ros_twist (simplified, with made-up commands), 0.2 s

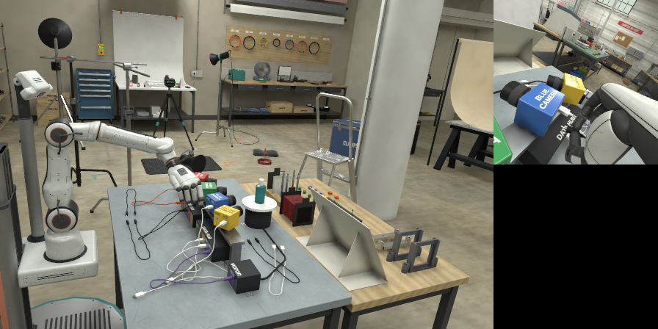R 590 -169 154, 23 -14 -96, 22 -96 19, 0, tips 25 53 155, 26 78 157, 9 64 88, -14 62 79, -31 60 72. Base. Camera 190 -1573 836, 38 87 -31, 92 -38 8

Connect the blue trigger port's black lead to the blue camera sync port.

twist: {linear: {x: 0.033, y: 0.009, z: 0.000}, angular: {x: 0.06, y: -0.18, z: 0.04}}
gripper: {position: 0.000}
thumb: {thumb_x: 0.000, thumb_y: 0.000, thumb_z: 0.000}
index: {index_x: 0.000, index_y: 0.000, index_z: 0.000}
middle: {middle_x: 0.000, middle_y: 0.000, middle_z: 0.000}
ring: {ring_x: 0.000, ring_y: 0.000, ring_z: 0.000}
little: {little_x: 0.000, little_y: 0.000, little_z: 0.000}
cmd_vel: {linear: {x: 0.000, y: 0.000}, angular: {z: 0.00}}
